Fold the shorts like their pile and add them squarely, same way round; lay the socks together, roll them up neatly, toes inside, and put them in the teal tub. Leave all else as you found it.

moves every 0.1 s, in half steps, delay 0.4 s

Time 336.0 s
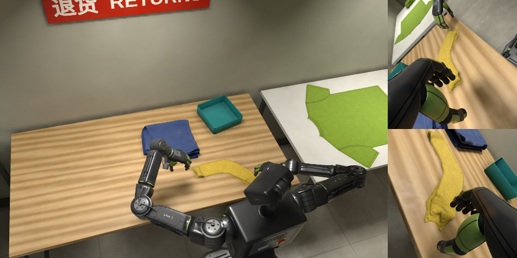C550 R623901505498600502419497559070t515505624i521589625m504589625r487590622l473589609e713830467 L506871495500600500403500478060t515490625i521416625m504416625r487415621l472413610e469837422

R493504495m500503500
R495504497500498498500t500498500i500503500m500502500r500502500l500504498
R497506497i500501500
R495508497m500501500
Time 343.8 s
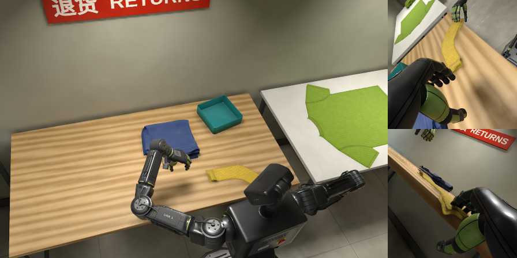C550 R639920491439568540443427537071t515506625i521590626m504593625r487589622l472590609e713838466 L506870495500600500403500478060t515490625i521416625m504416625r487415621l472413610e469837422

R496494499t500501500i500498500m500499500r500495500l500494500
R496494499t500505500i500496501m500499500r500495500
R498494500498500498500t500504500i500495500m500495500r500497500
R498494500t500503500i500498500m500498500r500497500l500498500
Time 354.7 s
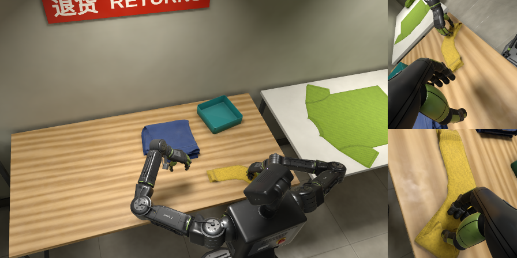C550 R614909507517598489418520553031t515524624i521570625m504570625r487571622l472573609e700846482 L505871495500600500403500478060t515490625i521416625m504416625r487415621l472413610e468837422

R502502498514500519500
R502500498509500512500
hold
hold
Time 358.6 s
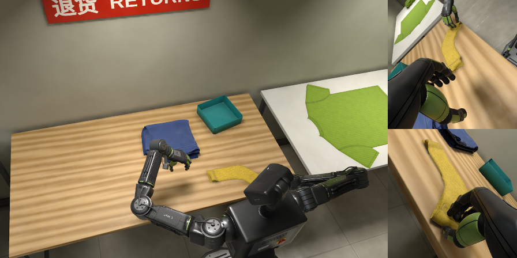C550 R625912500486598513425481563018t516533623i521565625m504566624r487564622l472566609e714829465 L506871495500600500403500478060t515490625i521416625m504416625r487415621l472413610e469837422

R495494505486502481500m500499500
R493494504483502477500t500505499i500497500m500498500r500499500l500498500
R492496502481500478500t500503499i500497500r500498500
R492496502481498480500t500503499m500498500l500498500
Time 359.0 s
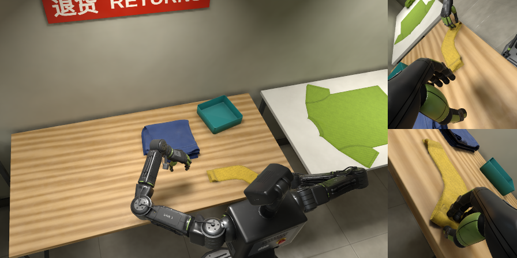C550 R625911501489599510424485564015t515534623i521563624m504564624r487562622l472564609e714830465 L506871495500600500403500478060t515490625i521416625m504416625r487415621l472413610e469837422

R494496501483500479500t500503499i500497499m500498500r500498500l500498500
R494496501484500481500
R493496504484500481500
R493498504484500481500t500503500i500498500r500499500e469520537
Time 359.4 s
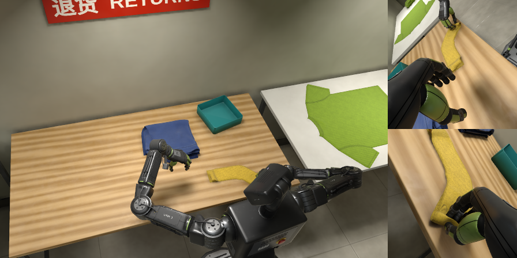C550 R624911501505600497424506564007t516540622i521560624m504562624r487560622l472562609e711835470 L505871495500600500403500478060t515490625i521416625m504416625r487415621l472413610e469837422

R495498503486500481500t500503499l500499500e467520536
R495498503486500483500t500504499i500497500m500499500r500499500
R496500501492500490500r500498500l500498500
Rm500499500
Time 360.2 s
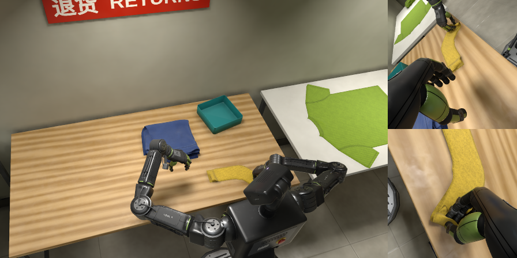C550 R622910502529593476429538559004t516540622i521558625m504560624r487557622l472559609e700846482 L505871495500600500403500478060t515490625i521416625m504416625r487415621l472413610e468837422

Ri499496499
Rm500498500
Rt500505498r500499500
Rt501506498i500495499l500499500
Rr500498500
Rm500498499
hold
R499498496l501499500
hold
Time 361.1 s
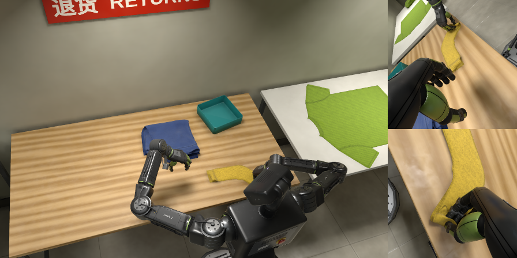C550 R622910502529593476429537560002t515541623i521558625m504558625r487556622l472557609e700846482 L505871495500600500403500478060t515490625i521416625m504416625r487415621l472413610e468837422

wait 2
R500492498
R500486500498500500500
R498482502i500495498
R498482502
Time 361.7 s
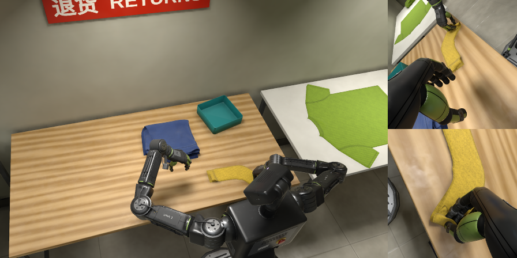C550 R622910502529593476429537560002t516541623i521558625m504558624r487554622l473555609e700846482 L506871495500600500403500478060t515490625i521416625m504416625r487415621l472413610e468837422

R497484503
R497486505
R495486505500498498500
R493486504497498497500
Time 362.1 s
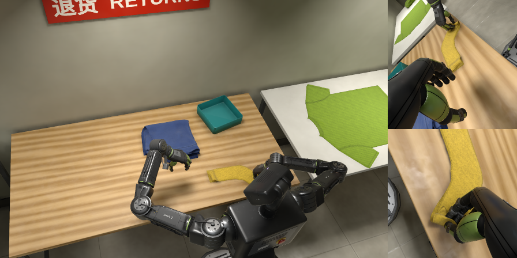C550 R622907503529593476429538559002t516541623i521558625m504558624r487554622l473555609e700845483 L506871495500600500403500478060t515490625i521416625m504416625r487415621l472413610e469837422

R489488506497498495500
R490490508497498495500
R488492509494498493500
R487492507494498493500
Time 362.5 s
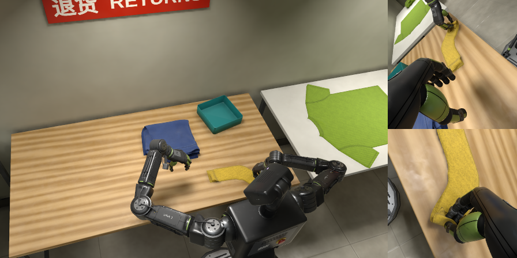C550 R621904504530592475429539558002t516541623i521558625m504558624r487554622l473555609e699845484 L506871495500600500403500478060t515490625i521416625m504416625r487415621l472413610e468837422

R492494502497498495500
R498496500t500507498
hold
hold
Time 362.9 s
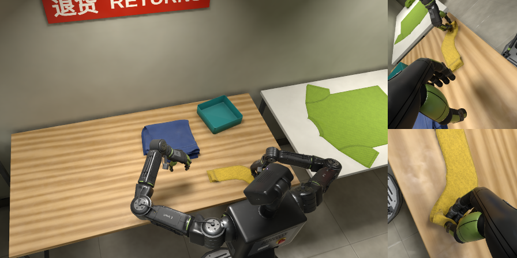C550 R618902506535590472430544556002t516541623i521558625m504558624r487554622l473555609e694847488 L505871495500600500403500478060t515490625i521416625m504416625r487415621l472413610e468837422

Rm500498500
hold
hold
Rr500499500
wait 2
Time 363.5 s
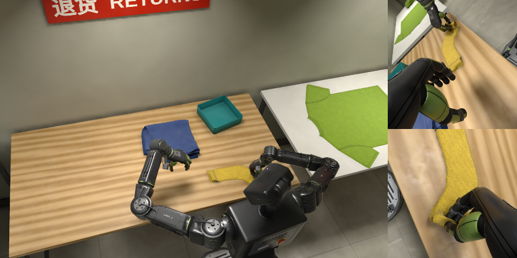C550 R618902506536589472430546555002t516541623i521558625m504558624r487554622l473555609e692847489 L506871495500600500403500478060t515490625i521416625m504416625r487415621l472413610e468837422

R498498500495500495500
R495496503489500488500
R491494506486498483500m500498499
R489494506483498479500
R489496506483498479500i500494498
R489498506485498479500
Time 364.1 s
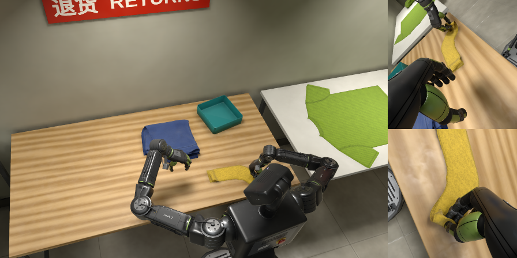C550 R618902506539587469432549554002t516541623i521558625m504558625r487553622l473555609e691848490 L506871495500600500403500478060t515490625i521416625m504416625r487415621l472413610e468837422

R487500507485498479500m500498499
R485502507485498479500e441496529
R486504509485496477500l500499500e441488529
R486504509483496477500e438484528
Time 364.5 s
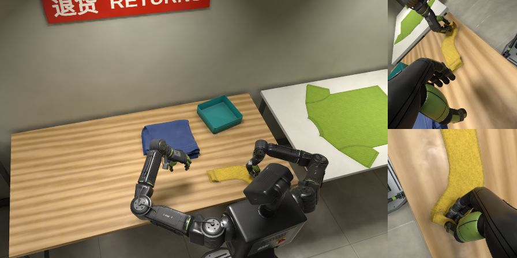C550 R616901508551576460439565546002t516541623i521558625m504557625r487553622l473555609e681850496 L505871495500600500403500478060t515490625i521416625m504416625r487415621l472413610e468837422

R486504509486498481500e445486522
R486502509491498488500e456488516
R489504506496496493500e466492512
R491504504497496495500e473492508
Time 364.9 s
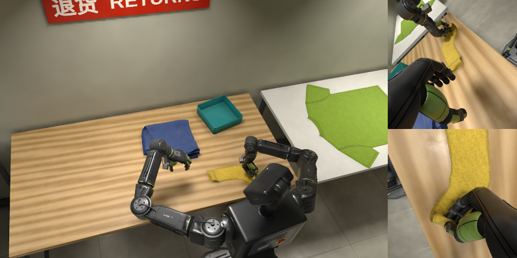C550 R613901510564560453451580535002t516541623i522558625m504557625r487553622l473555609e669850503 L505871495500600500403500478060t515490625i521416625m504416625r487415621l472413610e468837422

R491506506e475494507
R489508506500498498500e477490507
R491512506
R491512506500498500500
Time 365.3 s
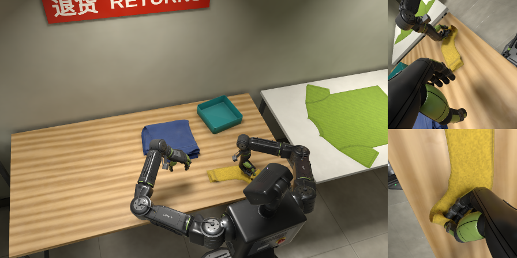C550 R610902512571551451458586529002t516541623i522557625m504557625r487553622l473555609e659847506 L505871495500600500403500478060t515490625i521416625m504416625r487415621l472413610e468837422

R495510503
R500502500500500500500
hold
hold
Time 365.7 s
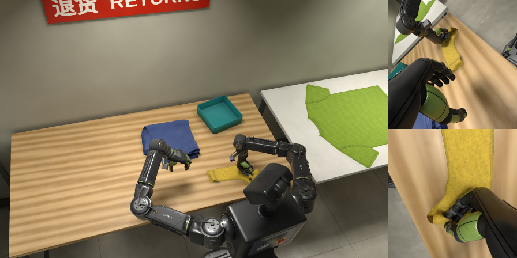C550 R608905513572549451459587528002t516541623i522557625m504557625r487553622l473555609e655845508 L505871495500600500403500478060t515490625i521416625m504416625r487415621l472413610e468837422

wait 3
R498504500
R496508501
R494508501
R495506503500498500500
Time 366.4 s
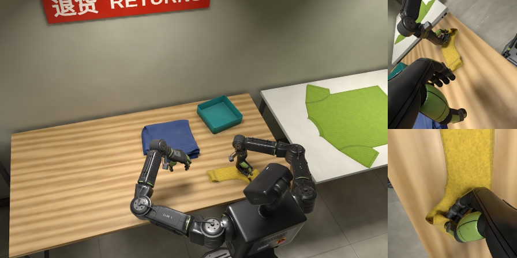C550 R608905514572549451459587527002t516541623i522557625m504557625r487553622l473554609e653846508 L505871495500600500403500478060t515490625i521416625m504416625r487415621l472413610e468837422

R495506503
R493504504
R493504504
R493502504500498500500t501508497
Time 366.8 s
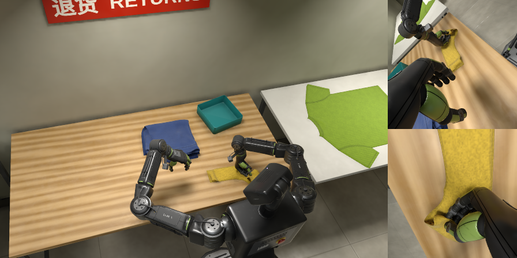C550 R606907514572549451460587527002t516541623i522557625m504557625r487553622l473554609e652847508 L505871495500600500403500478060t515490625i521416625m504416625r487415621l472413610e468837422

R495502503
Rm500499500
hold
hold
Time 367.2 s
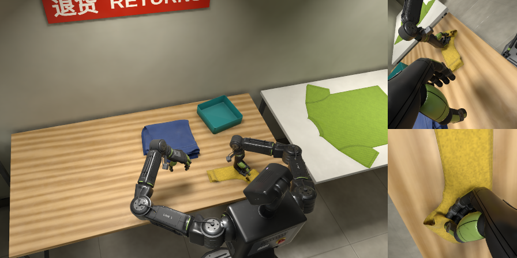C550 R605908515573549452459587527001t516540623i522557625m504556624r487553622l473554609e650847508 L505871495500600500403500478060t515490625i521416625m504416625r487415621l472413610e468837422

R502496500506500509500r500499499
R500492500512500516500
R502492500512500520500t500505498i499496499r500501500l500501500
R502492498513500522500t499499500i499499500m500501500r500505500l500505500
R502492498513500522500t499495501i500501500m500502500r500507500
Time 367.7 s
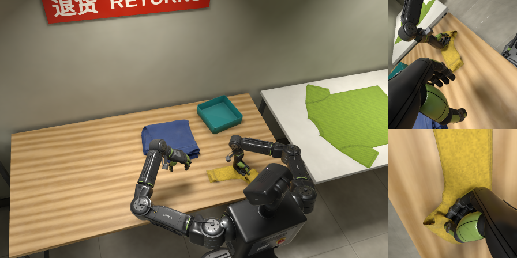C550 R604908516573549452459587526001t516540623i522557625m504555625r487553622l473554609e648847508 L505871495500600500403500478060t515490625i521416625m504416625r487415621l472413610e468837422

R500494500512500520500t499493501i500503500m500504500r500507500l500506500
R500496500512500520500t500493501l500505500
R500496498513500522500i500503500m500503500r500503500l500505500
R500496500515500521500r500502500
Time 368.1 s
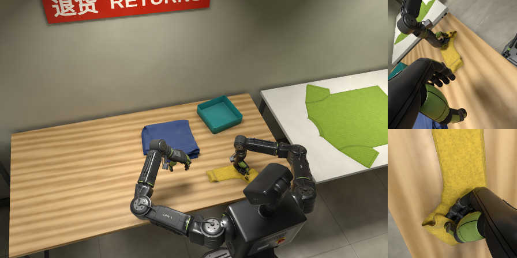C550 R603908516565563458447578534002t516540623i521558625m504557625r487554622l473556609e657846507 L505871495500600500403500478060t515490625i521416625m504416625r487415621l472413610e468837422

R500496500515500521500t500498500i500503500m500503500r500503500l500503500
R500496498513500522500
R502496498512500520500t500497500i500503500m500503500r500503500l500503500
R502496500512500520500
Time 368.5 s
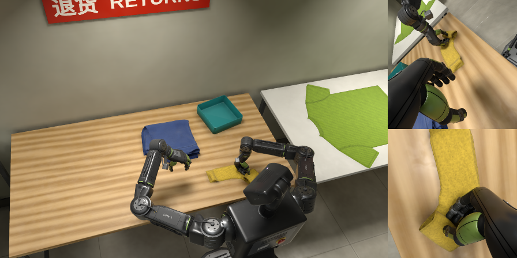C550 R603908517554576465436565541013t515532624i521560625m504561625r487561621l473563609e666846505 L505871495500600500403500478060t515490625i521416625m504416625r487415621l472413610e468837422

R500496500512500518500t500497500i500503500m500503500r500503500l500503500
R500496500512500518500
R498496500510500518500t500496500i500504500m500504500r500504500l500504500
R498498498510500516500
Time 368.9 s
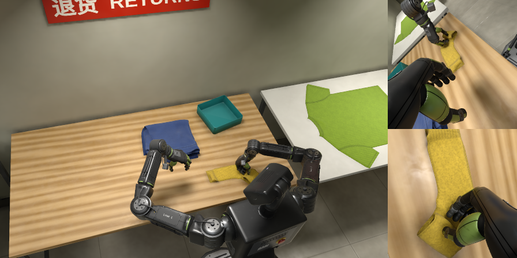C550 R602908517541587473427549547018t515530624i521564625m504564625r487564621l473566609e674846501 L505871495500600500403500478060t515490625i521416625m504416625r487415621l472413610e468837422

R498498500512502516500t500496500i500504500m500504500r500504500l500504500
R500498498510500516500
R500498500510500516500t500497500i500503500m500503500r500503500l500503500
R500498500512500518500
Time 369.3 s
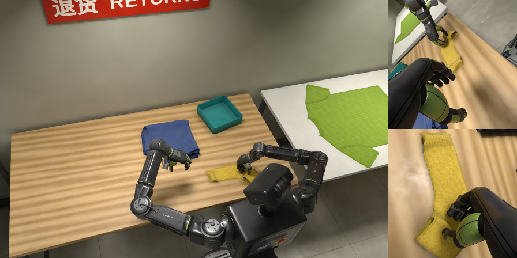C550 R601907518529594481421534551025t515527624i521567625m504567625r487568621l473570609e681846498 L505871495500600500403500478060t515490625i521416625m504416625r487415621l472413610e468837422

R500498498512500520500t500497500i500502500m500502500r500502500l500502500
R502500498512500520500e530494479
R503500497512500520500
R502498498509500512500
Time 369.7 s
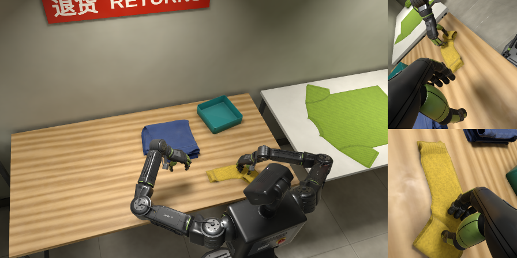C550 R600907519517598489418520553033t515523624i521571625m504571625r487572622l473574609e686847494 L505871495500600500403500478060t515490625i521416625m504416625r487415621l472413610e468837422

hold
hold
hold
hold
